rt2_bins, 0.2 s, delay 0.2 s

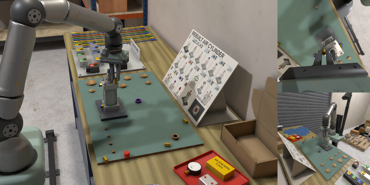R 471 221 1046, 0 -1 -100, -87 50 0, 13. Base. Camera 244 -1004 1667, 23 84 -49, 96 -26 -1

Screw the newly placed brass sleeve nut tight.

0 128 128 128 128 128 128 190 128 128 128
